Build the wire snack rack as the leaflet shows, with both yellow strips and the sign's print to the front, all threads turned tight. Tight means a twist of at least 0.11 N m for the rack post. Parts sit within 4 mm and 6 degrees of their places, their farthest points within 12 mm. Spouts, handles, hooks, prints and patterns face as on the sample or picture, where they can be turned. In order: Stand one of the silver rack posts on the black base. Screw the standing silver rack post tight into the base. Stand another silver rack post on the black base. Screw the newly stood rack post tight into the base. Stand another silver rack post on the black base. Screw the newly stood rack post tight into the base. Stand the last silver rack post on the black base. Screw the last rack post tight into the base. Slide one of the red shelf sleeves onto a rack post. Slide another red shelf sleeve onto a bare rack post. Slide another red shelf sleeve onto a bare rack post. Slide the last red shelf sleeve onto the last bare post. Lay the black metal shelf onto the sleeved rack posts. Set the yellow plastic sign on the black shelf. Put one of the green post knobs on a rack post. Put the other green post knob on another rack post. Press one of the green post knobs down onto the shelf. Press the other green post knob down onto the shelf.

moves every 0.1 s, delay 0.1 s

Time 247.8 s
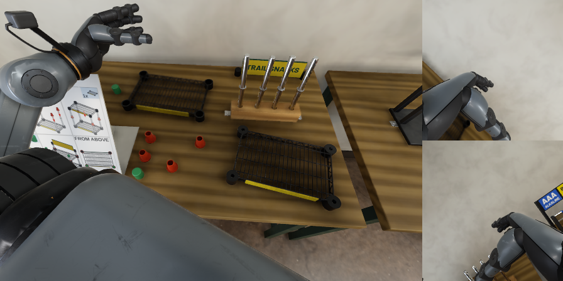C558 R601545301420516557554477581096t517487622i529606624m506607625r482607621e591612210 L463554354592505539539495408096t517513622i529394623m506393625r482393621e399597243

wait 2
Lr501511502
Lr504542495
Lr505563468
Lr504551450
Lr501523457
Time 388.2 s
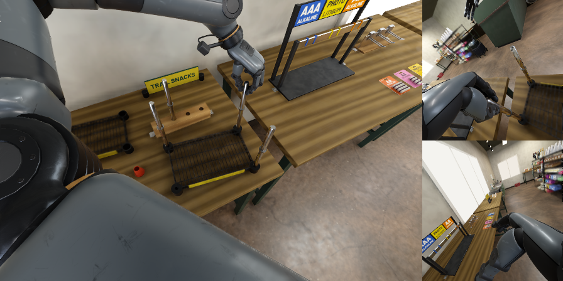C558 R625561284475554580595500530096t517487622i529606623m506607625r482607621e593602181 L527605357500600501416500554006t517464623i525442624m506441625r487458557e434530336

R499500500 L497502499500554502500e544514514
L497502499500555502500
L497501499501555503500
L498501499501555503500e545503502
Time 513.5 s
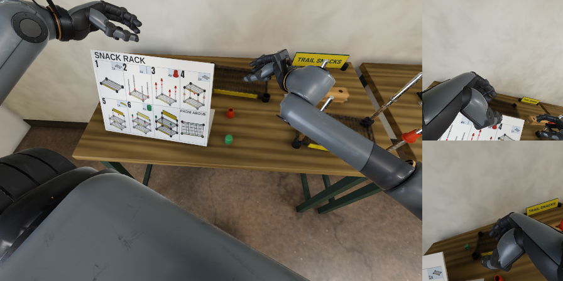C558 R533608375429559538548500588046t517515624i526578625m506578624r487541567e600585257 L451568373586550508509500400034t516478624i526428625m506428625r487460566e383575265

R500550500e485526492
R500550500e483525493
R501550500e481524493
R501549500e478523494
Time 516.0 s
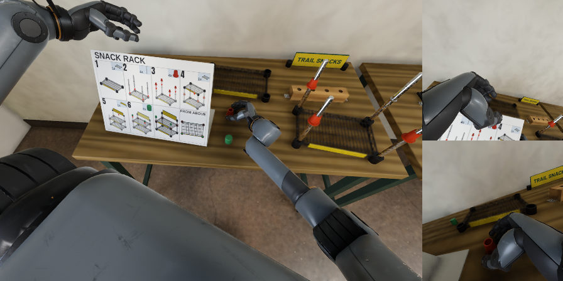C558 R523658381429558539548500588043t517517624i526576625m506577625r487541567e566606259 L451568373586550508509500400034t516478624i526428625m506428625r487460566e383575264

Rt500505500i500495500m500494500
Rt500505500i500495500m500494500
Rt500505500i500495500m500495500
Rt500506500i500495500m500494500
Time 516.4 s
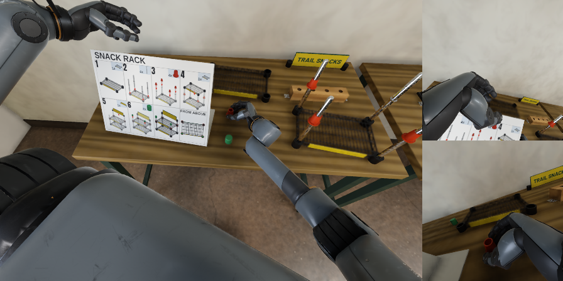C558 R523658381429558539548500588032t517522624i526571625m506570625r487541567e566606259 L451568373586550508509500400034t516478624i526428625m506428625r487460566e383575264

Rt500506500i500495500m500494500
Rt500502500i500495500m500497500
Rt500500499i500495500m500500499
Ri500495500
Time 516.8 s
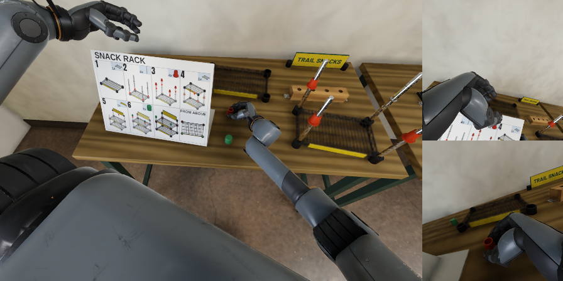C558 R523658382429558539548500588022t517526624i525565625m506566625r487541567e566606259 L451568373586550508509500400034t516478624i526428625m506428625r487460566e383575265

Rt500508498i500499499m500496498
Rt501515497i500498498m500493498r500500497
Rt501518496i500496498m500492498
Rt501512498i500496499m500494499r500500497
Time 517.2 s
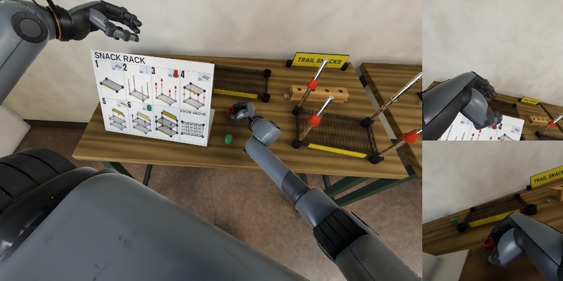C558 R523658381429558539548500588021t517527624i525564624m506566624r487541566e566606259 L451568373586550508509500400034t516478624i526428625m506428625r487460566e383575264

Ri500494499m500493498r500500497
Rt501512497m500492497r500500497
Rt501513496i499493498m500491497r500500497
Rt501514496r500500497
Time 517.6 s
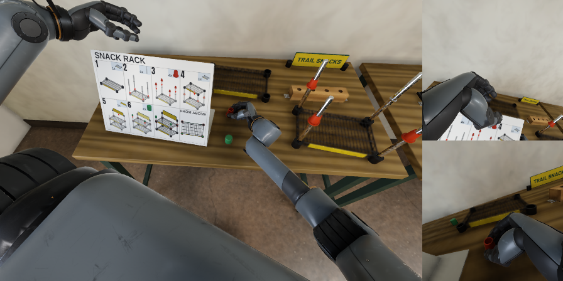C558 R523658382429558539548500588020t517528624i525564625m506566625r487541561e566606259 L451568373586550508509500400034t516478624i526428625m506428625r487460566e383575265

R500499500
R500490500r500501498
R501479500t500512497i500494498m500493497r500501498
R508466500500501500500t500510498i500495499m500495498
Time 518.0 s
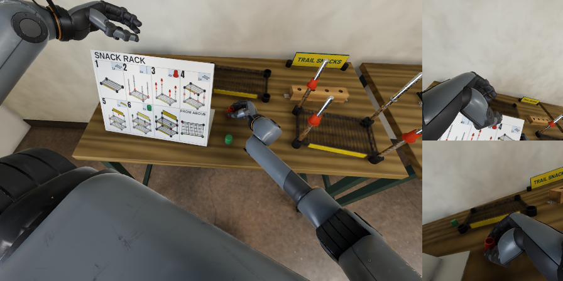C558 R523655381429559539548500588019t517529624i525564625m506564625r487541558e567606258 L451568373586550508509500400034t516478624i526428625m506428625r487460566e384575264

R515457498500502500500r500501499e535489497
R522455496500504500500t501511497i500494498e537487495
R528455496500505501500t501513497i499493498m500494498r500501499e535486494
R530456497500505501500t501514496i499492498m500493497e532485494
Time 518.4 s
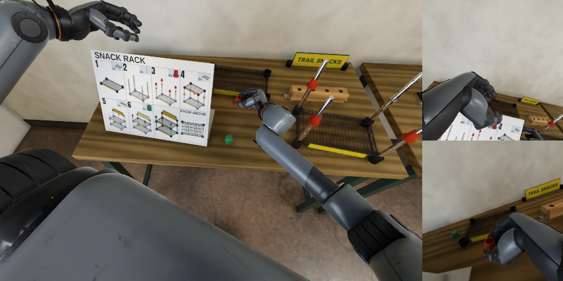C558 R530637381431559542552500585019t517529624i525564625m506564625r486542557e580602257 L451568373586550508509500400034t516478624i526428625m506428625r487460566e383575265

R530456497500505500500e529483494
R529457496500505500500e527482494
R530455497500505500500t501511497i499493498m500494498e526481495
R530456497500505500500t500509498i500494498m500495498e524481495
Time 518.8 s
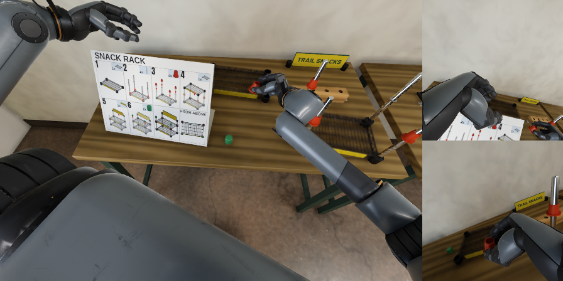C558 R545616379435558548559500581019t517529624i525564625m506564625r486543556e596593253 L451568373586550508509500400034t516478624i526428625m506428625r487460566e383575264

R530456497500505500500e522479495
R530456496500505500500e521478495
R530456496500506500500e519478495
R530457496500506500500e518477496
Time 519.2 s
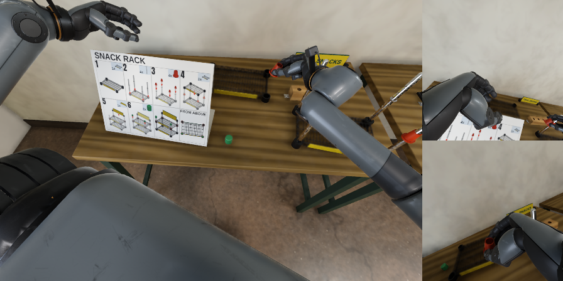C558 R557599378438558553565500576019t517528624i525564625m506564624r486543556e603586252 L451568373586550508509500400034t516478624i526428625m506428625r487460566e383575264

R531456497500506500500
R534461495500508500500
R539469493500511500500
R544482490500515500500
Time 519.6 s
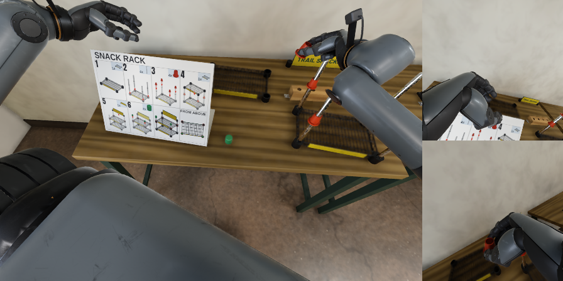C558 R574580376446558561575500566019t517528624i525564625m506564624r486543556e611576248 L451568373586550508509500400034t516478624i526428625m506428625r487460566e383575264

R548494488500519500500e508500485
R550503487500521500500t501512497e506503485
R549506486500522500500t501513496i499494498m500494497e503506487
R549507486500522500500t501514496i499493498e501508489
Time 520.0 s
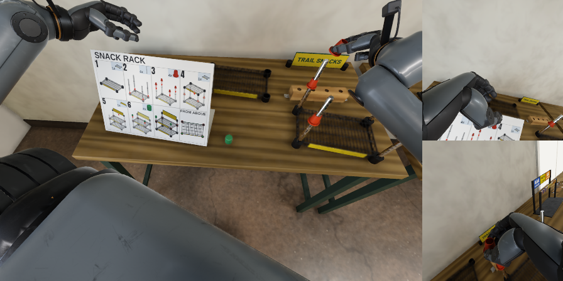C558 R596580371467559574591500541019t517529624i525564625m506564624r486543556e614577242 L451568373586550508509500400034t516478624i526428625m506428625r487460566e383575265

R549508487500523500500e501506492
R549509488500523500500e500504495
R549507488501523500500e499503498
R549507488500522500500e498503500
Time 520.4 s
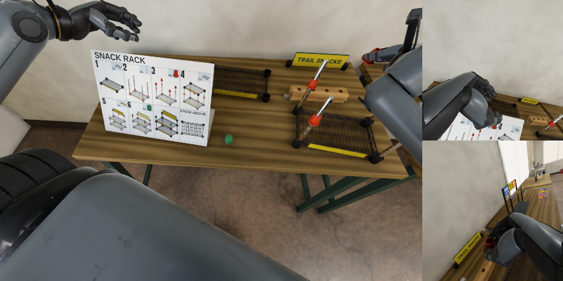C558 R615583366490558581599500513019t517529624i525564625m506564624r486543556e614579240 L451568373586550508509500400034t516478624i526428625m506428625r487460566e383575265

R548508488500522500500e498502503
R548508488500523500500t501511497m500496499e498500505
R548507488500522500500t502512497m500495499
R546507489500521500500t502513497i499492498
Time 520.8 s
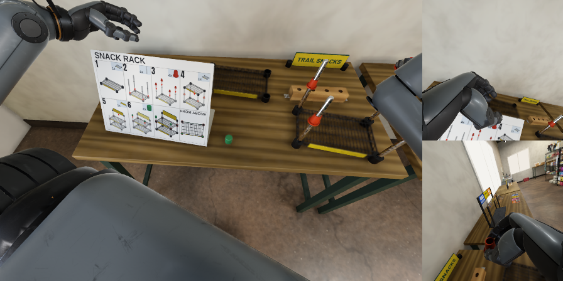C558 R637586360517558580598500480018t517529624i525564625m506563624r486543556e613579240 L451568373586550508509500400034t516478624i526428625m506428625r487460566e383575264

R542507490500520500500t502511497i499493498m500496499
R531504493500515500500t502513497i499492498
R520502495500509500500m500496498
R510501497500505500500t501511497i499493498m500497499e500496504
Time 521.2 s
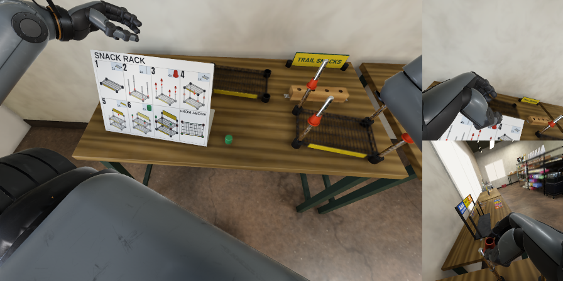C558 R655588355537558573589500455018t517529624i525564625m506562624r486543556e611579245 L451568373586550508509500400034t516478624i526428625m506428625r487460566e383575264

R504500499t501509498i500494498m500498499
R502500500500501500500
hold
R499500500
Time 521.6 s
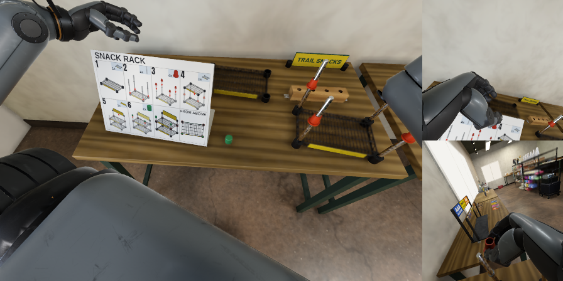C558 R656588355538558572588500453018t517528624i525564625m506562624r486543556e611578246 L451568373586550508509500400034t516478624i526428625m506428625r487460566e383575265

hold
R500500501499500500500
R504502508497500499500
R508503517494500499500
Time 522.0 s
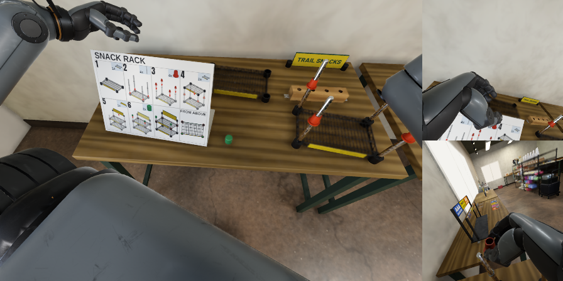C558 R656589356538559571588500453018t517528624i525564624m506562623r486543556e611578246 L451568373586550508509500400034t516478624i526428625m506428625r487460566e383575265

R510504523491500499500
R509505524491500499500
R507507518493500499500t501512497i499493498m500497499
R505509510496500500500t502513497i499492498m500496499
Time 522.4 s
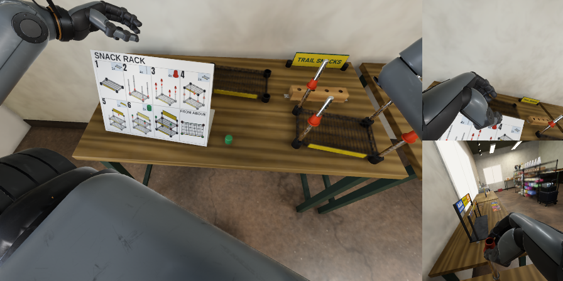C558 R661592365539567563588492453018t517528624i525564624m506562623r486543556e605573259 L451568373586550508509500400034t516478624i526428625m506428625r487460566e383575264

R502511504498500500500t502514496
R501511501t501510498i500494499m500498500
hold
Ri499493498
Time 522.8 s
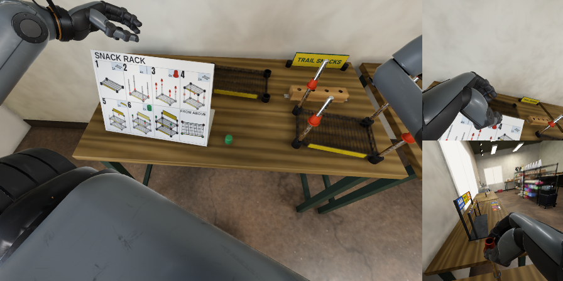C558 R661596367539568561588491454018t517529624i525564625m506562624r486543556e603573262 L451568373586550508509500400034t516478624i526428625m506428625r487460566e383575265

Rm500498499
hold
hold
R500501500
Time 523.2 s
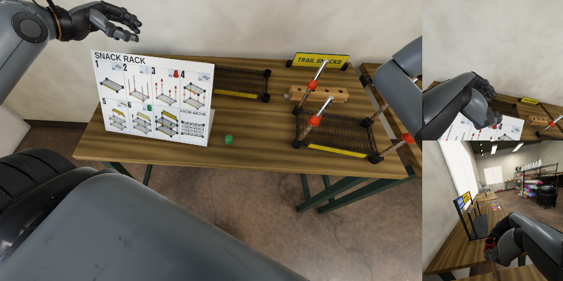C558 R661596367539568561588491453018t517528624i525564625m506562624r486543556e603573262 L451568373586550508509500400034t516478624i526428625m506428625r487460566e384575264

hold
R501501499
hold
hold
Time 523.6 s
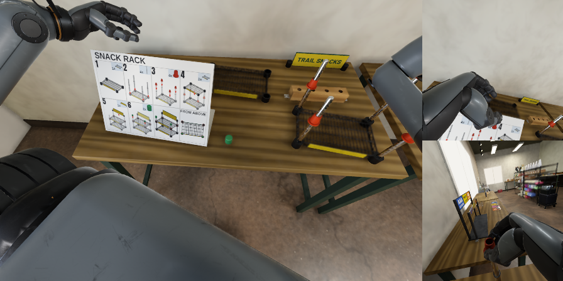C558 R661596367539568562588491454018t517528624i525564625m506562624r486543556e603574261 L451568373586550508509500400034t516478624i526428625m506428625r487460566e384575264

R501507500
R501515500
R501525500
R501533500t502511497e496508500
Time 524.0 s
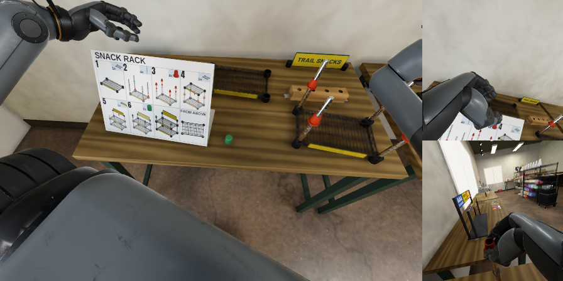C558 R661600367539568562588491453018t517528624i525564625m506562623r486543556e602575262 L451568373586550508509500400034t516478624i526428625m506428625r487460566e384575264

R501540500t502513497e493510501
R501540500t502511497e490511503
R500534500t502513497e489509504
R501524500t502512497m500499500
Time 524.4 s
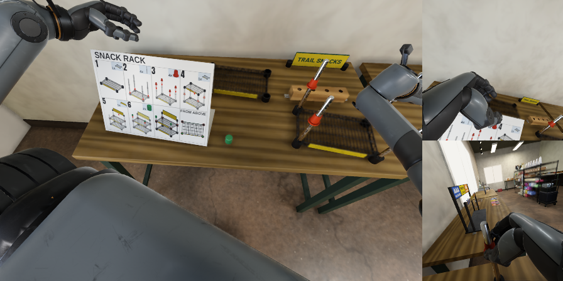C558 R661618367539568561588491453018t517528624i525564625m506562623r486543556e598579263 L451568373586550508509500400034t516478624i526428625m506428625r487460566e384574264

R501513500t502511497
hold
Rt502513497
R501502500t502514496i499492497m500498500
Rt501511497i500494498
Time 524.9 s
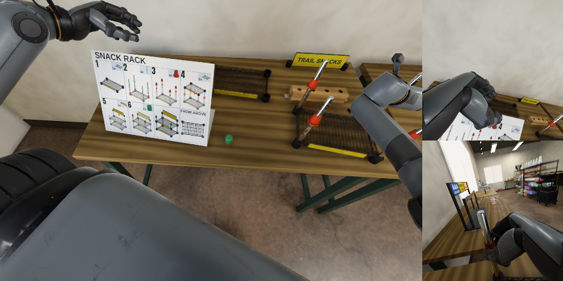C558 R661621367540568562588491454018t517528624i525564625m506562623r486543556e597580264 L451568373586550508509500400034t516478624i526428625m506428625r487460566e384575265

Rt500504499i500498499m500499500
Rt500499500i500501500m500501500
Rt500499500i500501500m500502500
Rt500498500i500502500m500503500
Rt500498500i500503500m500504501
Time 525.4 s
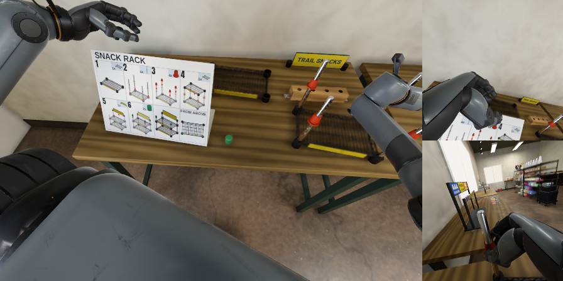C558 R661621367540568562588491454021t517526624i525565625m506562622r486543556e597580264 L451568373586550508509500400034t516478624i526428625m506428625r487460566e384575264

Rt500495500i501506500m500508501r500499502
Rm500511502r500499505
Rm500512502r500497506
Rt500500499m500504501r500498506
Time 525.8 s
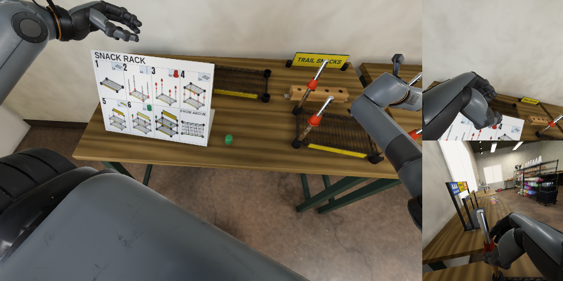C558 R661621367540568561588491453033t517522624i526571625m506571624r487542560e597580264 L451568373586550508509500400034t516478624i526428625m506428625r487460566e384575264

R499499499m500499501r500499505
R496496495r500500504
R493493489
R491490485
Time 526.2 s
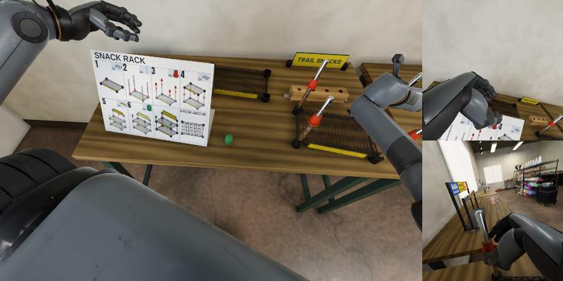C558 R660620364539568561588491453033t517522623i526571625m506572625r487540566e599582260 L451568373586550508509500400034t516478624i526428625m506428625r487460566e384575264

R490489482
R491491485
R493494490
R497496495
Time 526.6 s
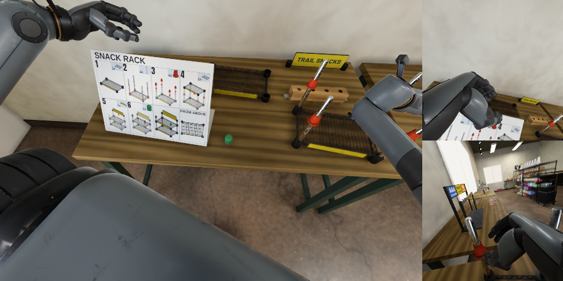C558 R656616359539568562588491453033t517522623i526571625m506572625r487540566e604584253 L451568373586550508509500400034t516478624i526428625m506428625r487460566e383575265

hold
hold
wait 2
R499500500
hold
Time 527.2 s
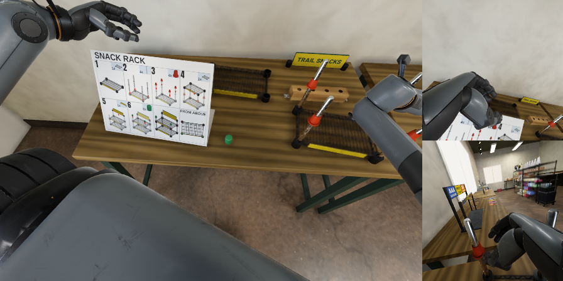C558 R656615358539568561588491453033t517522623i526571625m506572625r487540566e604584252 L451568373586550508509500400034t516478624i526428625m506428625r487460566e383575264

R499499500
hold
hold
hold
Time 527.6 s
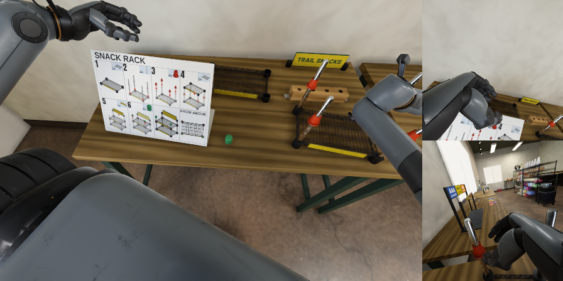C558 R655615358539568561588491453033t517522623i526571625m506572625r487540566e605584252 L451568373586550508509500400034t516478624i526428625m506428625r487460566e383575264

Lt500501500i500498500
Lt500508501i501490502m500494501r500501505
Lt500520502i502478502m500483502r500499524
Lt500529499i502475499m500475501r499473549
Lt501526497i502478497m500475500r496446548
Li501487497m500481498r495437527
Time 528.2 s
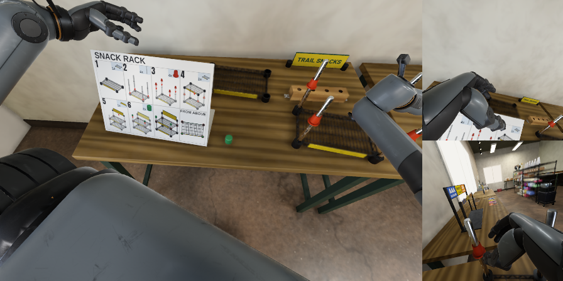C558 R655615358539568561588491453033t517522623i526571625m506572625r487540566e605584252 L451568373586550508509500400071t516497625i528407627m506412627r487457595e383575264

Lr497464506
Lr498483498
Lr499493498
Rt500499501i500502501
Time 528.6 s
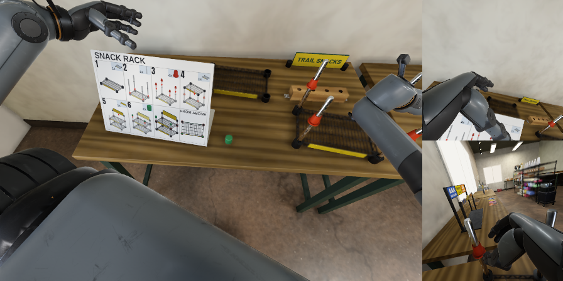C558 R655615358539568561588491453033t517522623i526571625m506572625r487540566e605584252 L451568373586550508509500400096t517513622i529394624m506393625r483399622e383575264

Rt500492502i501510502m500506501r500499505
Rt500480502i502519502m500517502r500503526 Lr500499500
Rt500471499i503528499m500527501r498529550
Rt500474497i502524497m500527499r496557547
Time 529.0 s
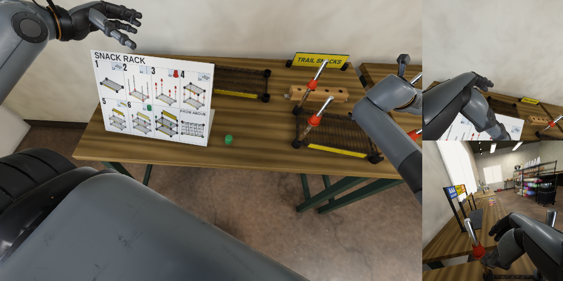C558 R655615358539568561588491453060t517508626i527587627m506583627r487539584e605584252 L451568373586550508509500400096t517513622i529394624m506393625r482393621e383575264

Rm500519498r496556526
Rt500493498m500509498r497538505
Rr498518498
Rr499509498
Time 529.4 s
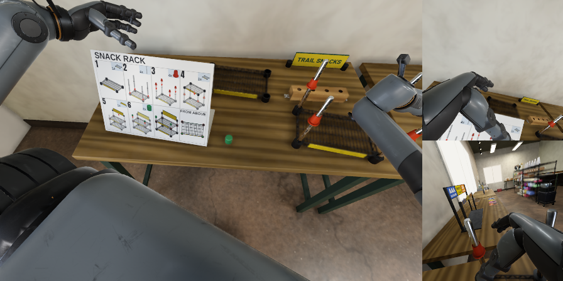C558 R655615358539568561588491453096t517488622i529604624m506606625r483601622e605584252 L451568373586550508509500400096t517513622i529394624m506393625r482393621e383575264

hold
hold
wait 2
R500499500 L500499500
R500495500e502493500 L500495500e500495499
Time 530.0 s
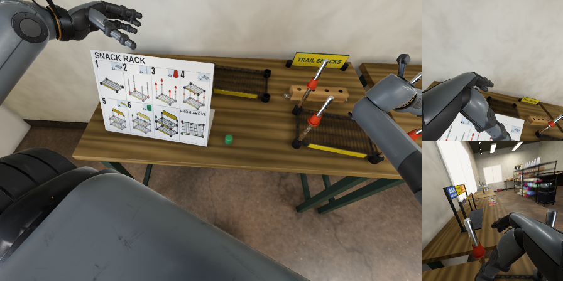C558 R655615358539568561588491453096t517487622i529604624m506607625r482607621e605584252 L451568373586550508509500400096t517513622i529394624m506393625r482393621e383575264

R500488500e502486500 L500488500e500488499
R500481500e501481500 L500482499e500482499
R499477499e501479499 L500476499e500480501
R500475499e501478499 L500474499e500479501
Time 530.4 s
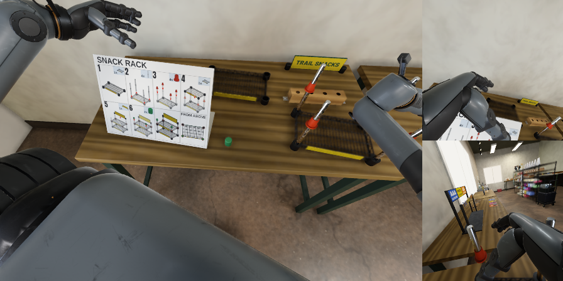C558 R655614358539568562588491453096t517487622i529604624m506607625r482607621e605583252 L451567373586550508509500400096t517513622i529394624m506393625r482393621e383574265

R500478500e500479500 L500478500e500479500
R500478500e500480500 L500479500e500479500
R500480500e500480500 L500481500e500480500
R500481500e500480500 L500481500e500480500
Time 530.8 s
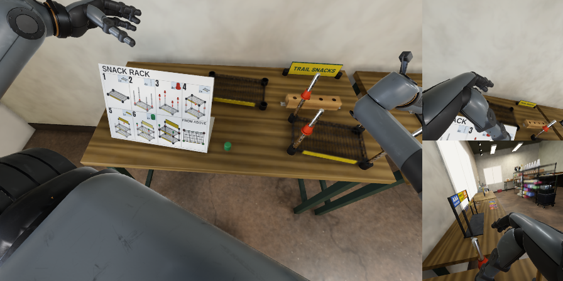C558 R655613358539568561588491453096t517487622i529604624m506607625r482607621e605584252 L451566373586550508509500400096t517513622i529394624m506393625r482393621e383575265

R500481500e500481500 L500480500e500480500
R500480500e500481500 L500480500e500481500
R500481500e500481500 L500481500e500481499
R500481500e500481500 L500481500e500481499
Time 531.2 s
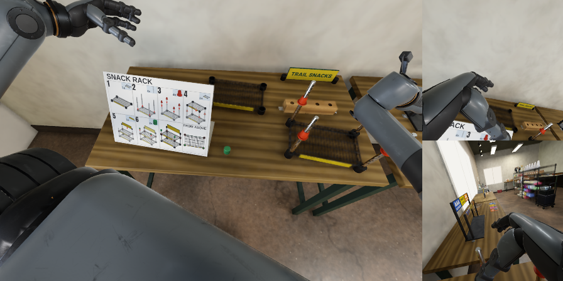C558 R655613358539568561588491453096t517487622i529604624m506607625r482607621e605584252 L451566373586550508509500400096t517513622i529394624m506393625r482393621e383575265

R500481500e500481500 L500481500e500481500
R500481500e500481500 L500481500e500482499
R500484500e499481500 L500484500e501482499
R500489500e498484500 L500489499e501484497
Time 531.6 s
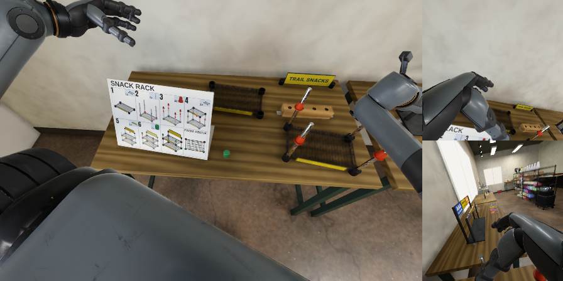C558 R655613358539568562588491453096t517487622i529604624m506607625r482607621e605584252 L451566373586550508509500400096t517513622i529394624m506393625r482393621e383575265

hold
hold
hold
hold
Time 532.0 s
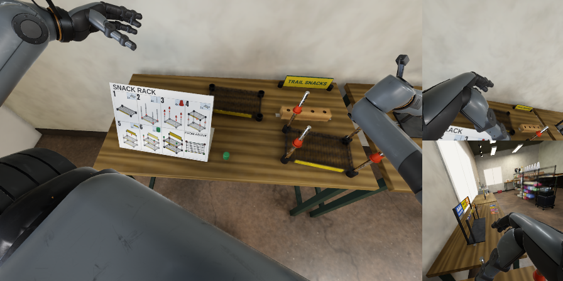C558 R655616358539568562588491454096t517487622i529604624m506607625r482607621e605584252 L451568373586550508509500400096t517513622i529394624m506393625r482393621e384575264

hold
L500499500
hold
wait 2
B502500498
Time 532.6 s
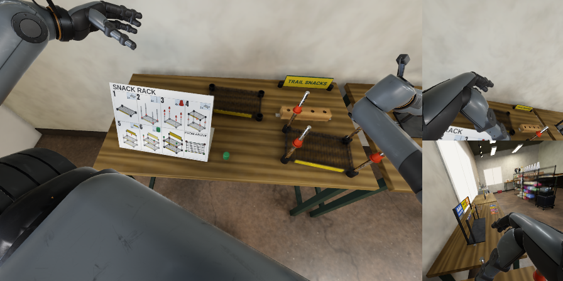C558 R655615358539568561588491453096t517487622i529604624m506607625r482607621e605583252 L451568373586550508509500400096t517513622i529394624m506393625r482393621e383575264

B510500490
B524500477
R504502502 L504501504 B538499464
B549498453
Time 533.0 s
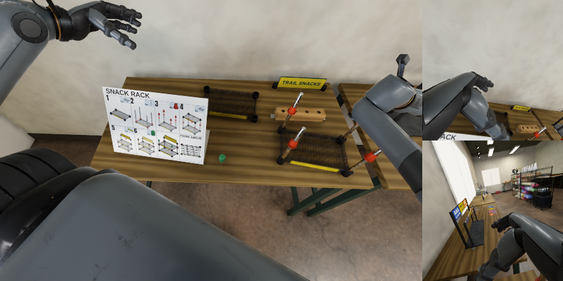C558 R656614359540568562588491453096t517487622i529604624m506607625r482607621e607584254 L451568374587549509510501400096t517513622i529394624m506393625r482393621e386575267

R507507505 B554497448
L506501504 B555497449
B551498455
R498496495 B543498463
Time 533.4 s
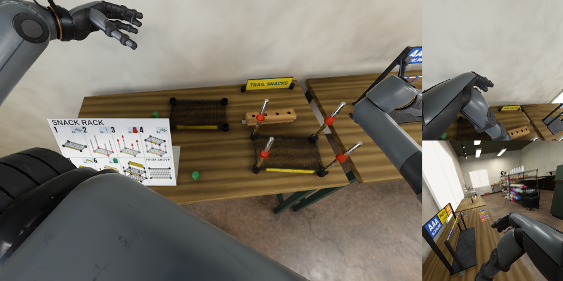C559 R655616357539569561588491453096t517487622i529604624m506607625r482607621e602583249 L451569373586550508509499400096t517513622i529394624m506393625r482393621e380574258

B530499473
R496496497 L495498495 B516499486
R495496498 L495498495 B505500502
B503500516
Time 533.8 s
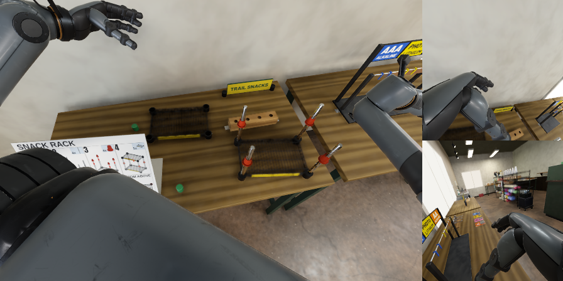C558 R655616357539569561588491454096t517487622i529604624m506607625r482607621e604583250 L451569373586550508509499400096t517513622i529394624m506393625r482393621e382574263

B506500529
R499499501 L497500500 B510500542
R501503505 B513500552
R501504506 B516501562
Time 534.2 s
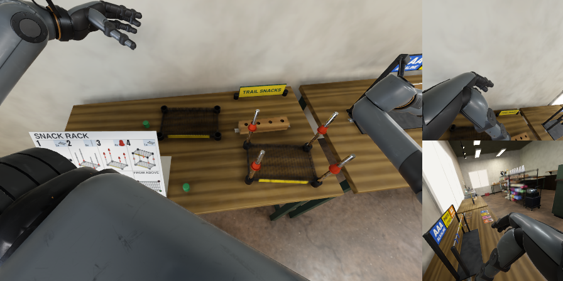C558 R655615358539568562588491454096t517487622i529604624m506607625r482607621e606584250 L451568373586550508509500400096t517513622i529394624m506393625r482393621e384575267

R499501503 L500501502500499500500 B518501569
B519501575
B520501577
L498500498 B520501578
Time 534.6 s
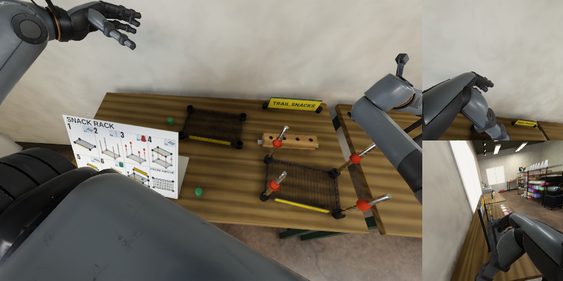C558 R655615358539568562588491454096t517487622i529604624m506607625r482607621e605583252 L451568373586550509510500401096t517513622i529394624m506393625r482393621e384575264

B519501575
R501501501 B517501569
B515501560
R500499498 B513501550
